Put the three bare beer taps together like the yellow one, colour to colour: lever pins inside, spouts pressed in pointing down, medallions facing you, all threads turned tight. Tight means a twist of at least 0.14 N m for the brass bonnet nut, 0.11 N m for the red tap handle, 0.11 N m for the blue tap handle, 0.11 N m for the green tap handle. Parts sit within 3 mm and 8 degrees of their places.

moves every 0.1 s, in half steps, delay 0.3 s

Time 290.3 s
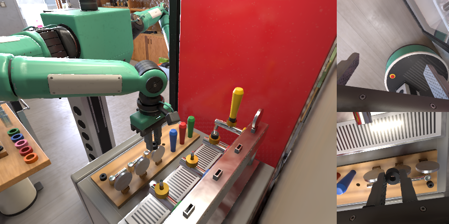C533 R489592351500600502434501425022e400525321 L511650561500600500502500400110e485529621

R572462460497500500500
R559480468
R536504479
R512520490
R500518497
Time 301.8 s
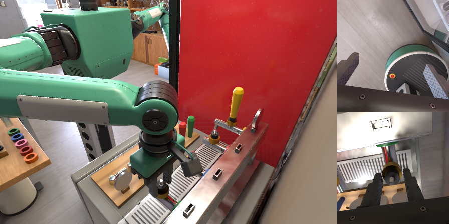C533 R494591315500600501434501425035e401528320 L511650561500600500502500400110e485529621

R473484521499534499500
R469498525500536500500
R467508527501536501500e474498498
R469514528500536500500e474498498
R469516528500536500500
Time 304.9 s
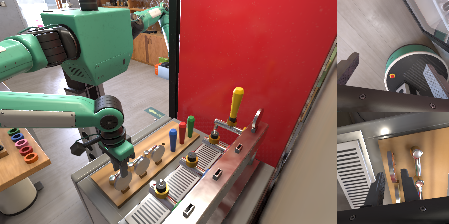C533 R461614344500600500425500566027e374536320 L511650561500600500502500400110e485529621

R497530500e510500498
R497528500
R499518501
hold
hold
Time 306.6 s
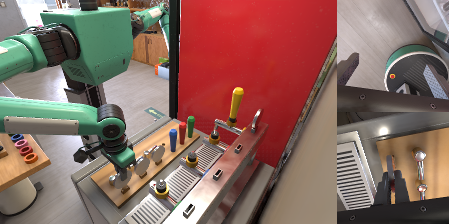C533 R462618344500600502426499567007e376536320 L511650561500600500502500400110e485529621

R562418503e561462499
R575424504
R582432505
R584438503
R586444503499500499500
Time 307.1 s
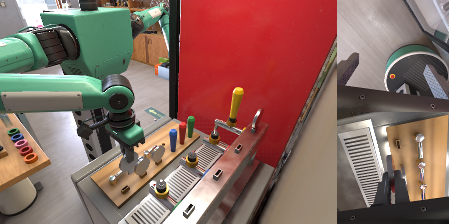C533 R471598344500600502426499567007e382530320 L511650561500600500502500400110e485529621

R588448505
R591452505e589472522
R594454504e589470527
R595456506e592476533
R595460503e591482537
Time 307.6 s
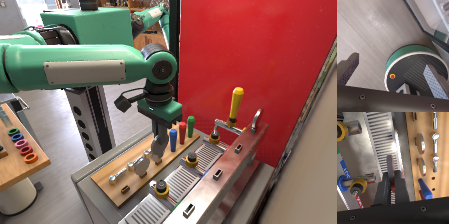C533 R495582345499600501425499567007e405522322 L511650561500600500502500400110e485529621

R595464503
R596466504
R598474506
R596480504
R586498503
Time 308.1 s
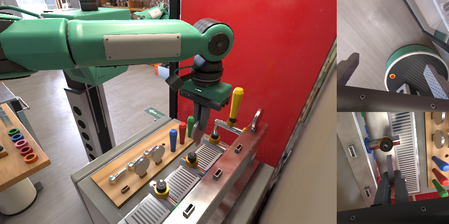C533 R521570346499600502425498567007e429516331 L511650561500600500502500400110e485529622

R569514501
R540530498
R513538495
R498526496499500499500
hold
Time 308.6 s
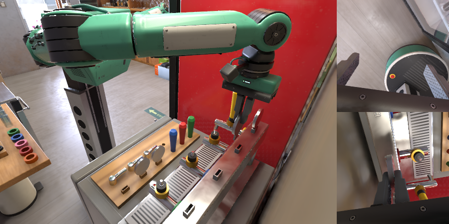C533 R546568348499600502425498567007e453517346 L511650562500600500502500400110e485529622

hold
hold
R496508499
R496518499
R496524499
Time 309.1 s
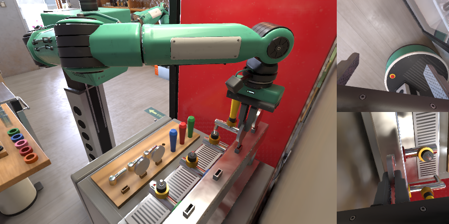C533 R548574348500600501425499566007e455520347 L511650561500600500502500400110e485529622

R496522499500498500500
R496512499
hold
hold
hold
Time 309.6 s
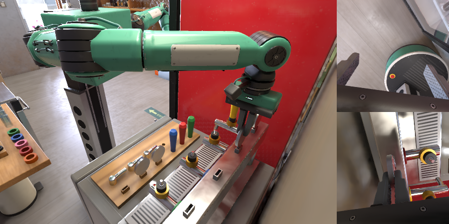C533 R549578348500600501425499566007e455522346 L511650561500600500502500400110e485529622

hold
hold
R496498499
hold
hold
R496498499500500500510
R496498499500500500505
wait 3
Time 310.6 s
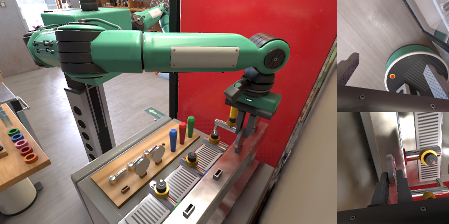C533 R548579348500600501425499566017e455523346 L511650561500600500502500400110e485529622

hold
hold
R497480500
R497460500
R494450500
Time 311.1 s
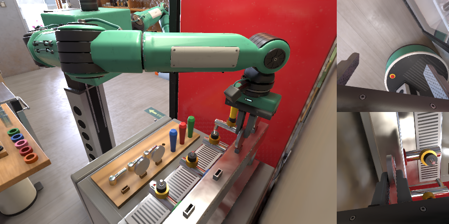C533 R548579348500600501425499566012e455523346 L511650561500600500502500400110e485529622

R490454502500500500503
R476470508
R455492516500500500504e465486473
R432518524e444492457
R415536533501500499504e435504449
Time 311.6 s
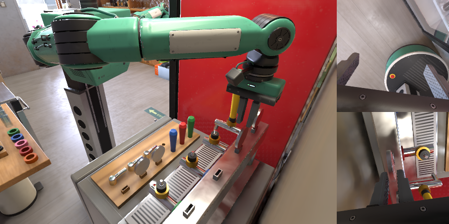C533 R547569348500600501425499566015e454519347 L511650562500600500502500400110e485529622

R408548538e431510451
R410552539501500501504
R410556539501500501500
R411558538
R412560536
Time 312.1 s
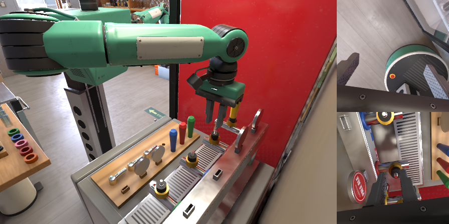C533 R528577356500600501425500566027e438517335 L511650561500600500502500400110e485529622

R412560536
R414562535
R417566535e461520483
R422570535
R430570528
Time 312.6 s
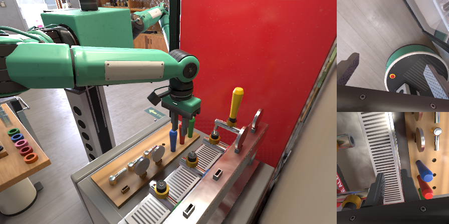C533 R504593367500600500425500566027e423523327 L511650561500600500502500400110e485529622

R454564518
R478552507
R493528502
R497508500
hold
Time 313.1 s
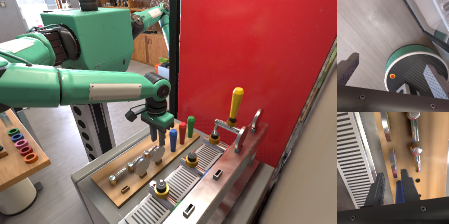C533 R488611374500600501425500566027e414530323 L511650561500600500502500400110e485529622

hold
R497514500
R500530500
R500538500
R499534499
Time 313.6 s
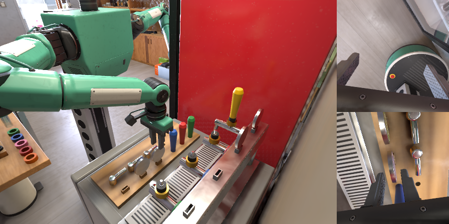C533 R488614374500600501425499566027e414532323 L511650561500600500502500400110e485529621

R497520500e509504502
hold
hold
R497498500500502500473
hold
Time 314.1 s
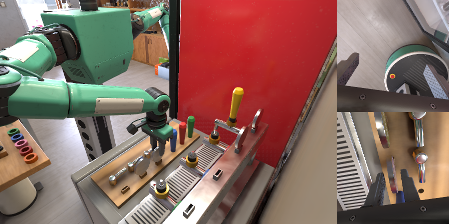C533 R488622374500600501425499566027e416535323 L511650561500600500502500400110e485529621

hold
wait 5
R500500500
hold
hold
hold
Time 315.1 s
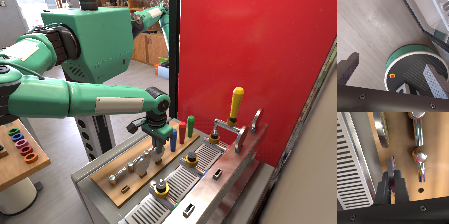C533 R488622374500600501426499567007e417535323 L511650561500600500502500400110e485529621

R497482500
R497464500
R499446499
R500434497
R505416491
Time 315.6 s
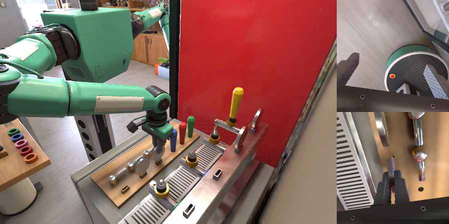C533 R488620374500600501426499567007e417535323 L511650561500600500502500400110e485529621

R512406484e490458502
R520404475e492456503
R525406466e496464504
R534412457e499470504
R539420449e509472508
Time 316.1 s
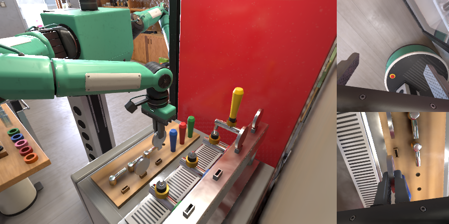C533 R490599371500600501425499567007e413526323 L511650561500600500502500400110e485529621

R544428443e516476509
R548432438e520478510
R551442436e529482513
R554448433e533486514
R558456428e542490517
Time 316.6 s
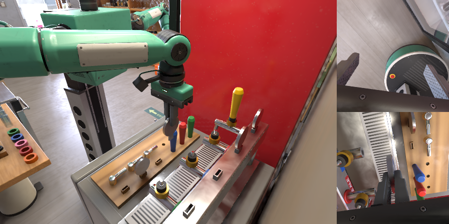C533 R501577358499600501425499567007e414518325 L511650561500600500502500400110e485529621

R559466424e548494519
R560478422e555498523
R559490424
R552510431
R542530446
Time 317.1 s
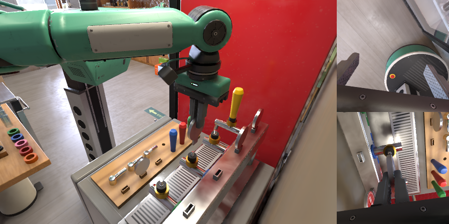C533 R517565339499600502425498566007e423514329 L511650561500600500502500400110e485529621

R524542468
R507544487
R497528497
hold
hold
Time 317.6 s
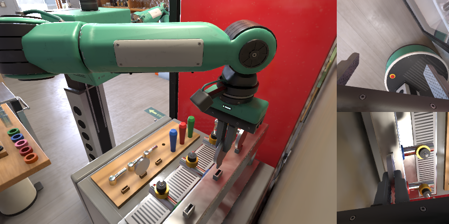C533 R529571325500600502425498566007e436518333 L511650561500600500502500400110e485529622

hold
R499508499500498500500
R499518499
R497522500
R497520500
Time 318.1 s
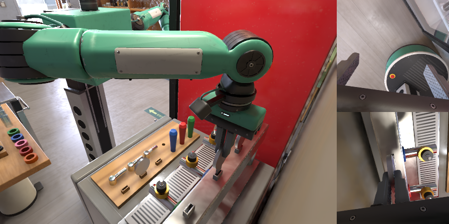C533 R529574325500600501425499566007e435520333 L511650561500600500502500400110e485529622

R497512500
hold
hold
R497498500500500500510
R497498500500500500505
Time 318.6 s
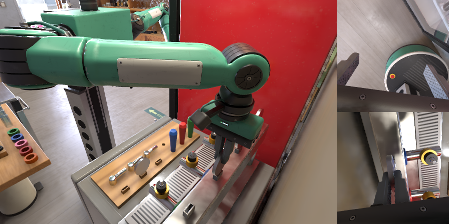C533 R529579325500600501425499566007e436522333 L511650561500600500502500400110e485529622

hold
hold
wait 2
R496496499
R496480499
R497462500
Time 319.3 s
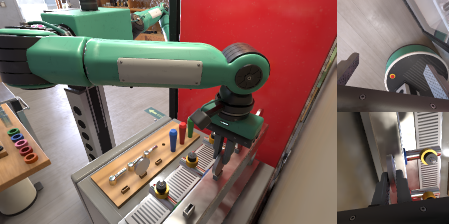C533 R529579325500600501425499566012e436522333 L511650561500600500502500400110e485529622

R499452501
R494454503500500500503
R479470511
R460492523500500500504
R439516534e445496474
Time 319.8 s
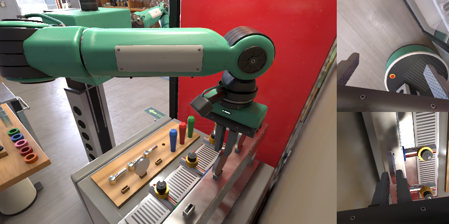C533 R529571325500600501425499566012e436519333 L511650561500600500502500400110e485529622

R425534543501500499504
R417548549
R417554549501500501504
R419558550501500501500
R421558550
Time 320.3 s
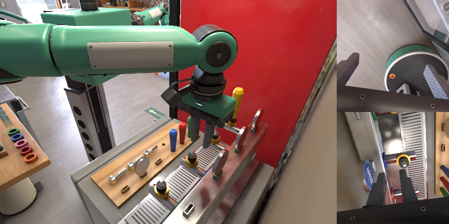C533 R515574334500600501425500566023e424518328 L511650561500600500502500400110e485529622

R420560549e444520484
R421562547e447518487
R423564546e453520489
R426566546
R431568543
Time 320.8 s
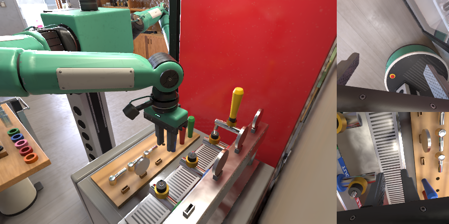C533 R494590347500600501425500566027e406524322 L511650561500600500502500400110e485529622

R438570538
R459564524
R481552509
R494528503
hold
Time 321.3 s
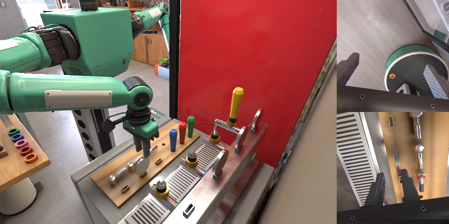C533 R476608358500600501425499566027e395531320 L511650561500600500502500400110e485529621

R497498500
hold
R497500500
R499514499
R499530499500502500500
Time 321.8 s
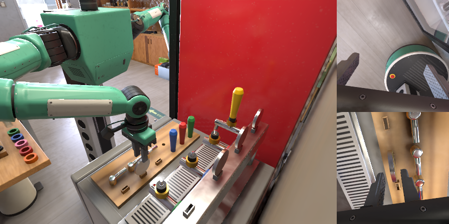C533 R475614359500600501425499566027e394533319 L511650561500600500502500400110e485529621

R497536500
R497534500
R497520500
hold
hold
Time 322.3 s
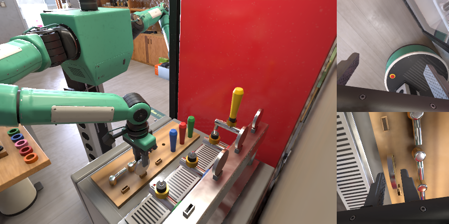C533 R475620359500600501426499567027e396536319 L511650561500600500502500400110e485529621

R499498501500500500473
Re507492501
hold
hold
hold
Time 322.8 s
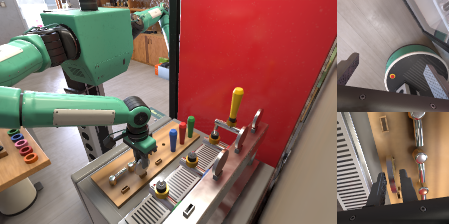C533 R475622359499600501426499567012e396537319 L511650561500600500502500400110e485529621

hold
R497480500
R499462499
R499444499
R501432496
R509420484
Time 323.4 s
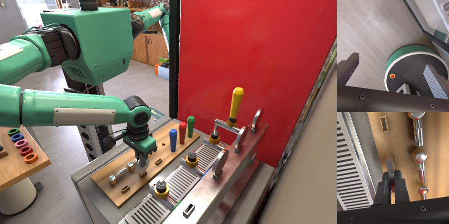C533 R475621359499600501426499567007e396535319 L511650561500600500502500400110e485529621

R517410470
R525410455e497466503
R530416446
R534422442
R537426436
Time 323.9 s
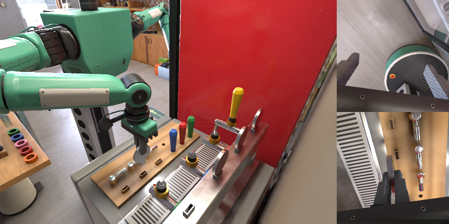C533 R477602355500600501425499567007e393530319 L511650561500600500502500400110e485529621

R539430430499500499500
R541436429
R542440427e536476508
R545444424e540476510
R545448422e547480511
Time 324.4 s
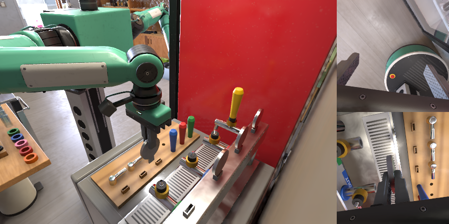C533 R487581339500600501425499567007e395523320 L511650561500600500502500400110e485529621

R546456420e553484513
R546464417
R546478417
R537504433
R526532454
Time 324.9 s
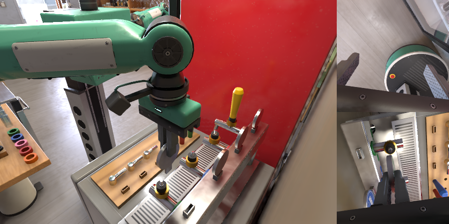C533 R500566318500600502425499566007e407517323 L511650561500600500502500400110e485529621

R513546474
R502544491
R496526499
hold
hold
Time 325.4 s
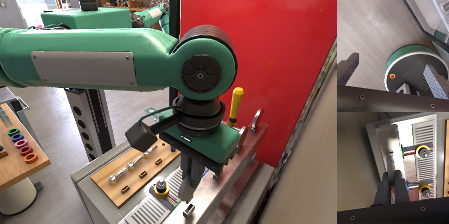C533 R509570303500600502425499566007e418520326 L511650561500600500502500400110e485529622

R499498501
hold
hold
R499500501500498500500
R500504503
